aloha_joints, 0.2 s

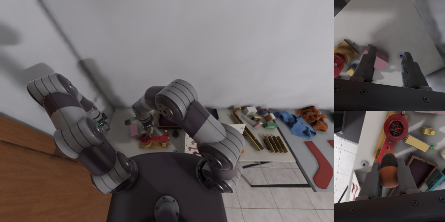R joints -50 25 29 89 0 36 108, 323 123 1078, 0 0 -100, 84 54 0, 29. L joints 38 36 20 101 0 24 -85, 362 422 1017, -1 -1 -100, 74 68 -1, 46. Torso joints 865. Base. Head 0 56. Camera 13 3 1729, 56 0 -83, 0 -100 0
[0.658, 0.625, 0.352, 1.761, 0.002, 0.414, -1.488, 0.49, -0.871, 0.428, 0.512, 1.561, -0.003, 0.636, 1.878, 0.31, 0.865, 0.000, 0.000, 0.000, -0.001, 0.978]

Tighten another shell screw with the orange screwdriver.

[0.658, 0.625, 0.353, 1.762, 0.001, 0.414, -1.488, 0.49, -0.867, 0.430, 0.510, 1.559, 0.009, 0.645, 1.376, 0.19, 0.865, 0.000, 0.000, 0.000, -0.002, 0.978]
